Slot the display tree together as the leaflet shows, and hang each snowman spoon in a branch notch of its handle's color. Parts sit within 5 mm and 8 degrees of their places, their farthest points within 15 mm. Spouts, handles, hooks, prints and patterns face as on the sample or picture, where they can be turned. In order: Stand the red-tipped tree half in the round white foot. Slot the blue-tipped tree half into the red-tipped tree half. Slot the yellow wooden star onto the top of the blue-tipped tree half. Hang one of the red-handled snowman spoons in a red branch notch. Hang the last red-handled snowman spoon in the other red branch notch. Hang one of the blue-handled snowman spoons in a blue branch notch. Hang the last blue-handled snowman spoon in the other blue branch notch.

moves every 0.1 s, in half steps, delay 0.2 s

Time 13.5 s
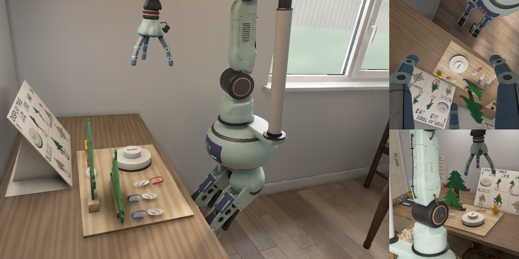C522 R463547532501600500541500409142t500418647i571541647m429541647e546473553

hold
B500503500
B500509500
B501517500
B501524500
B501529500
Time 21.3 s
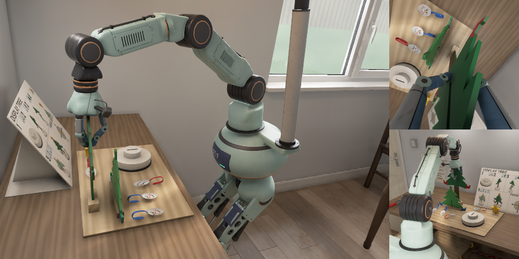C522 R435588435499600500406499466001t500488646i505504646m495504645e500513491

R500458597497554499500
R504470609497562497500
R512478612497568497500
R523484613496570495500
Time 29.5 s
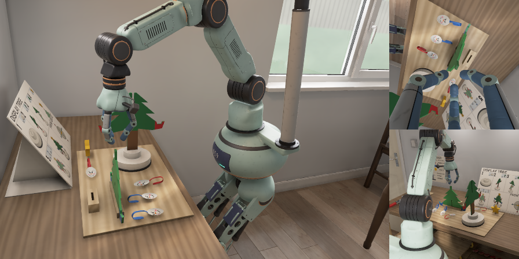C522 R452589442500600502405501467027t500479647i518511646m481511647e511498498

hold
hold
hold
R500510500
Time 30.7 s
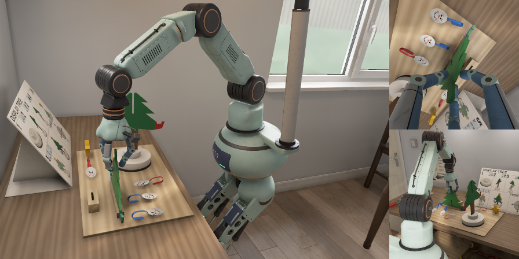C522 R451611440499600500408500461027t500479647i518511646m481511647e506505494

R500530500
R500516500
hold
hold
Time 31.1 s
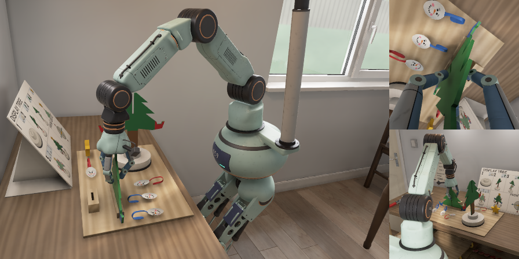C522 R451620440499600499408499461027t500479647i518511646m481511647e504509492

Rt500505500i496497500m504497500
hold
Rt500505500m504498500
Rt500505500i496497500m505498500
Rt500505500i496498500m504498500
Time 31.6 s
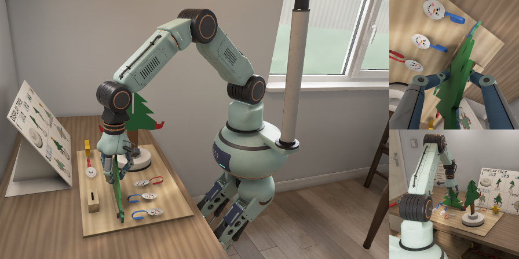C522 R451620440499600499408499461019t500483647i515509647m484509647e504509492

Rt500501500i496498500m504497500
Rt500499500i495498500m505497500
Ri495497500
Ri495497500m505497500
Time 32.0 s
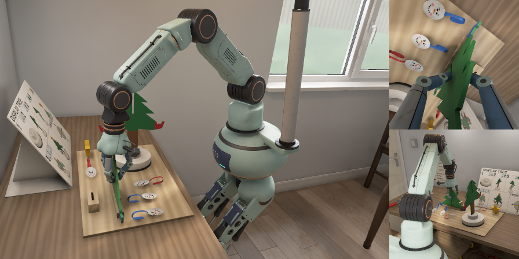C522 R451620440499600499408499461011t500486647i511507647m488507647e504509492

Ri495497500m505497500
Ri495497499m505497499
Rt500509495i490494493m510494493
Rt500517491i481489485m519489485
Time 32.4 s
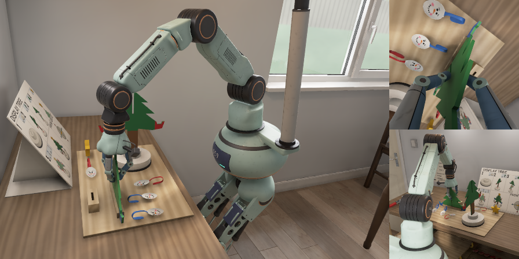C522 R451620440499600499408499461006t500484647i507505648m493504648e504509492

Rt500523487i475485478m525486478
Rm524486480
Ri476486480
R500500500
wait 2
R500494500
R500486500
R499468504
R497448510500496500500
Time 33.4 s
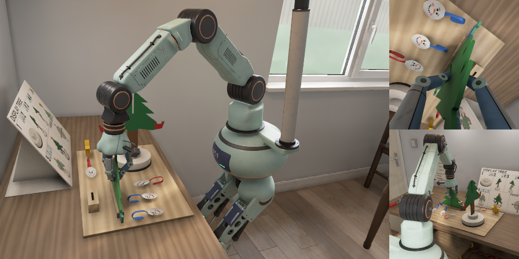C522 R451620440499600499408499461001t500487646i505503646m495503646e504509492

R491426522500492500500
R486410533500486500500
R482402546500482500500
R479398556502478499500
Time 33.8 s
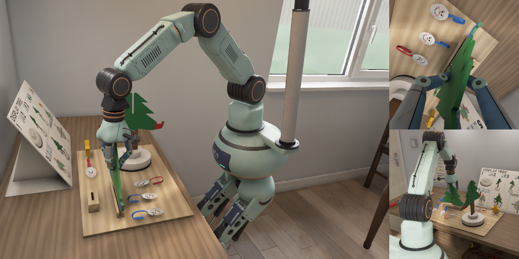C522 R450609442499600499409499459001t500487646i505503646m495503646e506504495

R480398562503478501500
R478400565503480501500
R482402570502486499500
R484406574500490500500
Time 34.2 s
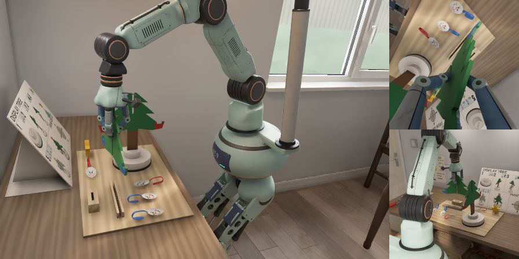C522 R446587454499600499416498445001t500487646i505503646m495503646e511494505

R487408577500496500500
R491412582500504500500
R497422588503510501500
R505430594503514501500
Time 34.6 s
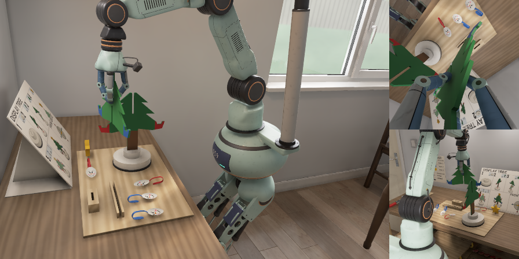C522 R442566470499600498421498439001t500487646i505503646m495503646e517487515

R520446593503520501500
R533462588502526499500
R538480571501524497500
R534492549499520498500
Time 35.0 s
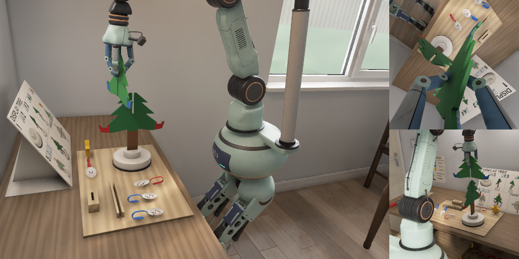C522 R443550490497600499415497447001t500487646i505503646m495503646e525481524

R523500528499514498500
R512500511
R503500503501502497500
hold
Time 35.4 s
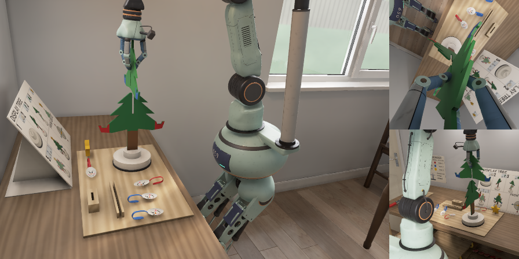C522 R451548502498600498408498461001t500487646i505503646m495503646e534477529

hold
hold
R501504496
R502508493502500499500
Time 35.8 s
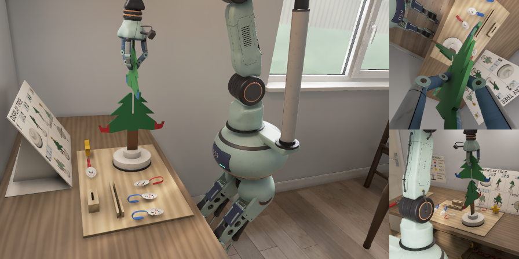C522 R451548502499600499408499462001t500487646i505503646m495503646e534477529

R504512492
R504516494502498499500
R503522497
R500526500
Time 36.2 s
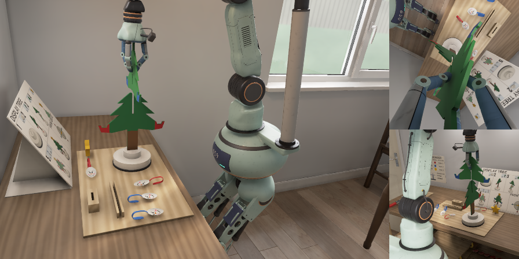C522 R452550501500600500408500461001t500487646i505503646m495503646e534477529

R498534501
R500544500
R500552500
R498554501
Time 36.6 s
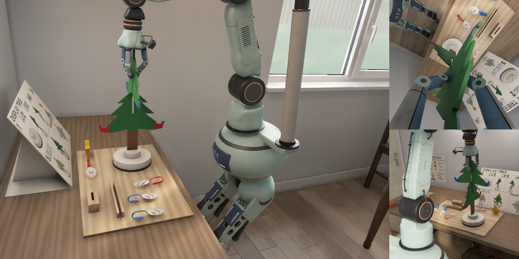C522 R452556501500600500408500461001t500487646i505503646m495503646e533477529

R500546500
R500534500
R500520500
hold
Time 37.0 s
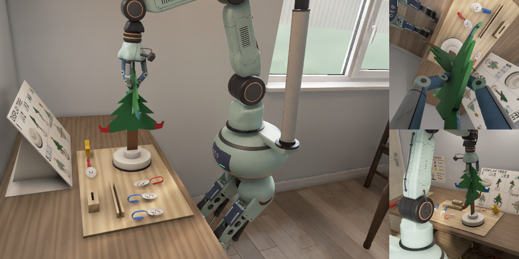C522 R452565501500600500408500461001t500487646i505503646m495503646e531478528

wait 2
R500504500t500511495i487492492m513493492
Rt500501500i499500500m501500500
Rt500498500i502501500m498501500
Rt500496499i503502499m497502499
Rt500489500i513507501m489506500
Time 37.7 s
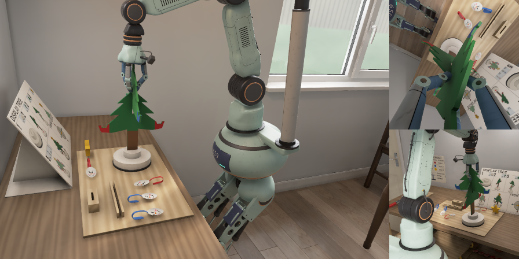C522 R452567501500600500408500461003t500486647i506504647m494504647e531478528

Rt500475500i517509501m483509500
Rt500473501i528516501m472516501
Rt500470501i531517500m468518501
Rt500464500i538521499m462522500
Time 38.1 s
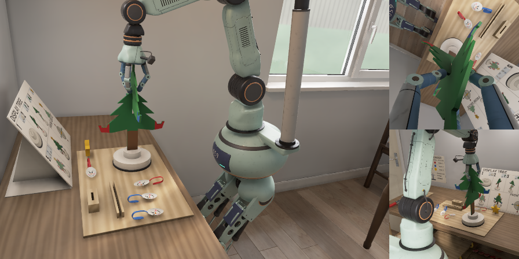C522 R452567501500600500408500461033t500469647i518511647m482510646e531478528

Rt500464500i539522499m461522499
Rt500473499i528516499m472516499
Rt500488500
Rt500495499i505503499m495503499
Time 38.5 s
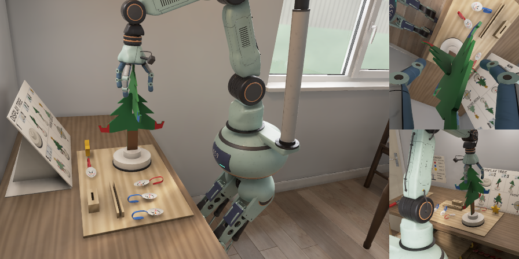C522 R452567501500600500408500461127t500427648i561535648m439535648e531478528

Rt500497499
hold
hold
R501508502t500501500
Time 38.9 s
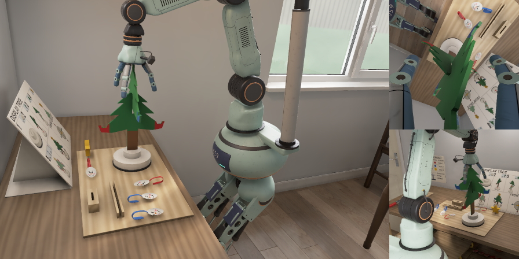C522 R452567501500600500408500461142t500418647i571541647m429541647e531478528

R499514503
R499520503
R498524501
R500526500500502500500
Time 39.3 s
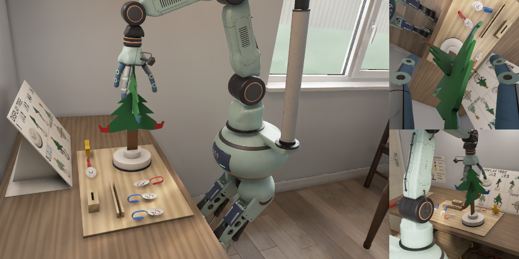C522 R452569501500600500408500461142t500418647i571541647m429541647e530478528

R501526502
R499524503
R499520503
R500512500
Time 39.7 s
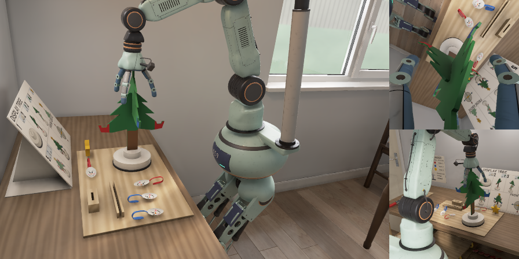C522 R452573501500600500408500462142t500418647i571541647m429541647e529479527

hold
hold
hold
R500514500
R500526500
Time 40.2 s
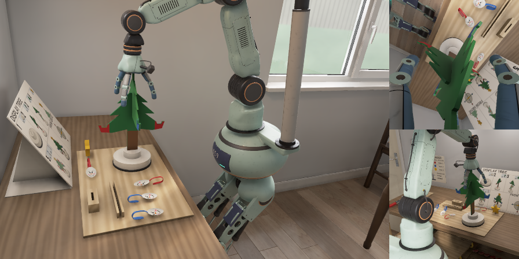C522 R452575502500600500408500462142t500418647i571541647m429541647e529479527

R500538500
R498546501
R498548501
R500542500
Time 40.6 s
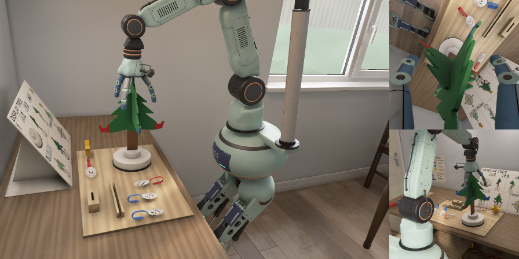C522 R452579502500600500408500462142t500418647i571541647m429541647e527480527

R500528500
R500516500
R500506500
R500500500
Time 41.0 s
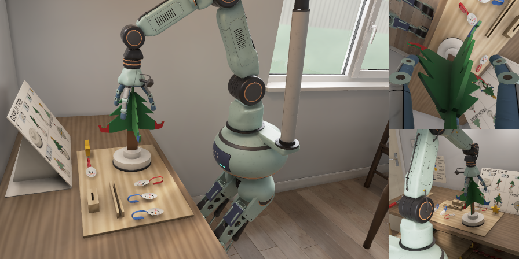C522 R452587502500600500408500462142t500418647i571541647m429541647e524481526

hold
hold
R500494500t500506500i495497500m505497500
R500480500t500512500i490494500m510494500
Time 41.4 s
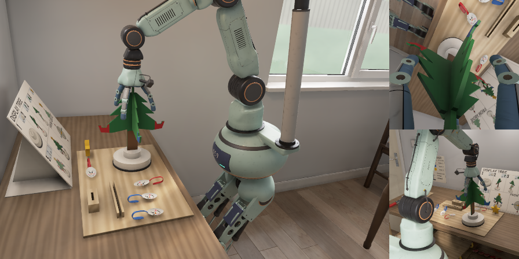C522 R452587502500600500408500462142t500418647i571541647m429541647e524481526

R500454500t500512500i490494500m510494500
R499430498t500510500i491495500m509495500
R499416496500508500500t500506500i491495500m510495500
R498414494499518498500t500505500i491495500m510494500
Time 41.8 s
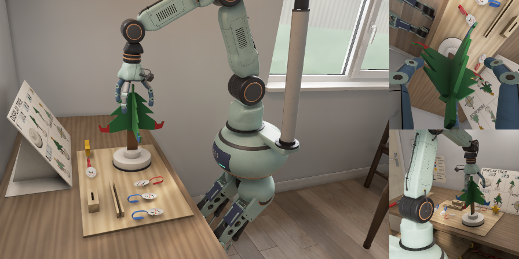C522 R451579502500600500408500462124t500430647i561535647m439535647e526480526

R495434491499534496500t500505500i491495500m509494500
R491458486500550494500t500506500i491495500m509494500
R483484483500564494500t500507500i490494500m510494500
R475502483500574494500t500508500i490494500m510495500
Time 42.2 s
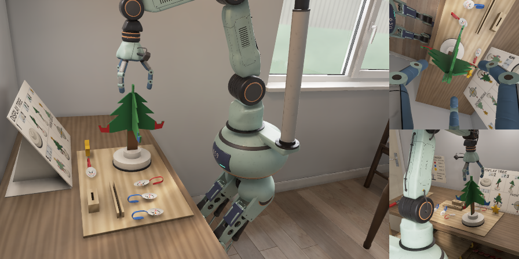C522 R451563500501600500402501480104t500437647i551529647m450529647e530478528

R464516487502578495500t500508500i490494500m510495500
R453524493503578497500t500508500i490494500m510494500
R447534500503578497500t500508500i489494500m510494500
R443542505504578499500t500508500i490495500m506497500
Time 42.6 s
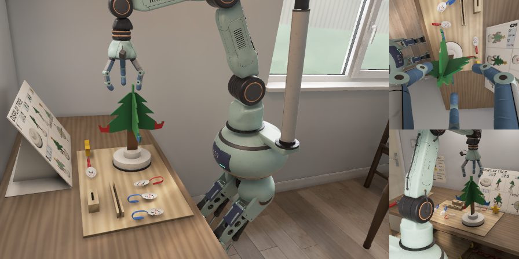C522 R444564497505600500406505535080t500446647i540523647m461523647e523482525

R441550512504576501500t500511500i495497500m505497500
R445554517503576503500t500512500i497498500m504498500
R450556520503578503500t500512500
R452558521503578501500t500505498i491495497m510494497
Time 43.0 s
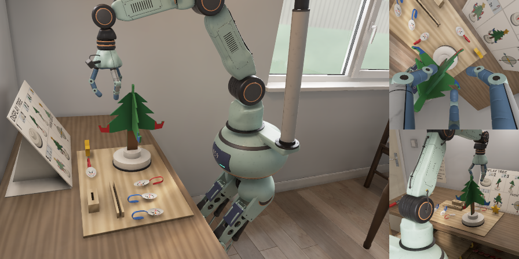C522 R432574498506600499442504581059t500457647i530518647m469518647e511489523

R455564522501578502500t500504500i499499500m501500500
R457566524499578503500
R460570525498578501500m496502501
R462572524500576500500i502501500
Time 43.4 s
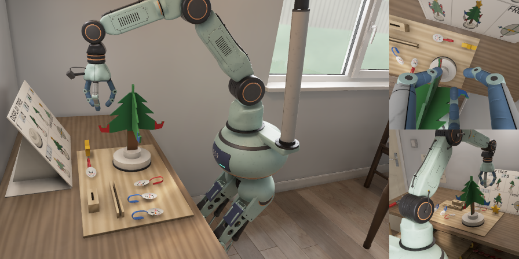C522 R422587503505600498497502600046t500466646i526515646m475515646e501496523

R465572521502576499500
R472572516503576501500
R476570511503576503500
R480564505505572502500
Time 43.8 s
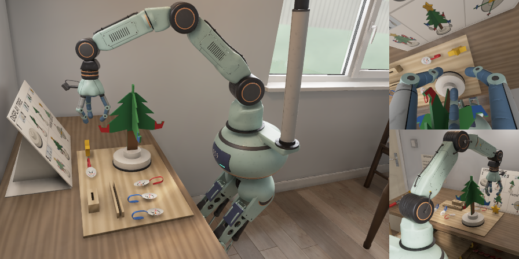C522 R414603508504600496553501585049t500467647i528516647m472516647e491505524

R485554501505562502500
R489540500503548503500
R496524499501530504500
R497512499501516502500
